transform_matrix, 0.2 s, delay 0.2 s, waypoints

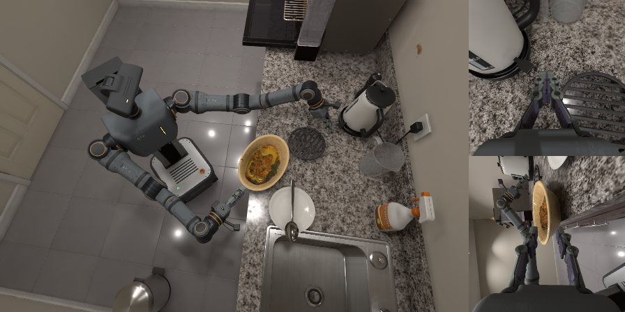R 606 175 64, -20 94 -27, 8 -26 -96, 36. L 617 711 65, 66 25 -71, 36 -93 -1, 0. Camera 777 68 987, -32 19 -93, 60 80 -5
right matrix: 0.977 0.078 -0.198 0.606 0.211 -0.261 0.942 0.175 0.022 -0.962 -0.271 0.064; gripper: 0.036
left matrix: 0.664 0.356 0.658 0.617 0.249 -0.934 0.255 0.711 0.705 -0.006 -0.709 0.065; gripper: 0.000

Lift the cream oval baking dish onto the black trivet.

right matrix: 0.979 0.072 -0.192 0.606 0.204 -0.262 0.943 0.175 0.018 -0.962 -0.271 0.059
left matrix: 0.668 0.344 0.659 0.617 0.241 -0.939 0.246 0.711 0.704 -0.006 -0.710 0.059
